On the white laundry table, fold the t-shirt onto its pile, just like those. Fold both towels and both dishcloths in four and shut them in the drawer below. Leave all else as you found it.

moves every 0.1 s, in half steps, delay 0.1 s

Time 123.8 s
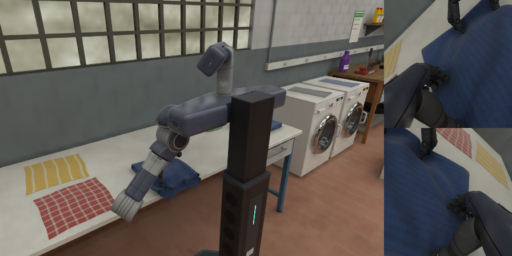C523 R463697583499600499412499453086t514495624i521597626m504596626r488591622l472593608e557617608 L457696529499600502562502422083t515501625i521403625m504405625r488410622l472409608e446657434

R516502483 L516506483e482484501
R513502487 L512504486e487486501
R509502492 L508504490e493492500
hold
hold
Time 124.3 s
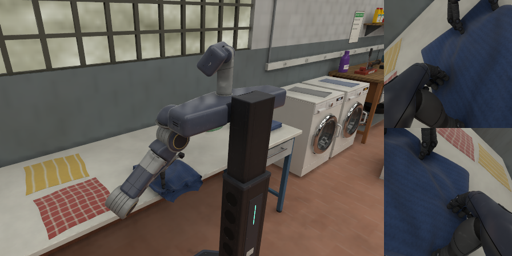C523 R466697580499600499412498452085t514496624i521597626m504596626r488591622l472593608e559616609 L460696526499600502562502422083t515501625i521403625m504405625r488410622l472409608e442653433

R503500498 L501504497
R503492498 L501496497
R502484499 L502486496
R501478497 L502480496t500501500
R502476496501502502500t500499500i500502500m500503500r500508500l500506498 L502476499500498500500
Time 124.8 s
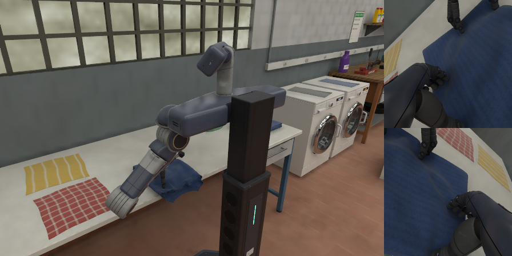C523 R466695580499600499412498452085t515496624i521597626m504596626r488591622l472593608e559615609 L460694526499600501562502422082t515502625i521404626m504406625r488410622l472409608e442653434

R515476493500516500500t500499500e508454505 L500476500
R528476492500530500500e505422504 L496476500t500502500i500497500m500496500r500491500l501494498e499498503
R531476490502534499500l500501499 L494476501e500508507
R532476487502534499500 L494478501l500494498e502514511
R528478488500532500500e477412481 L496480500l499497499
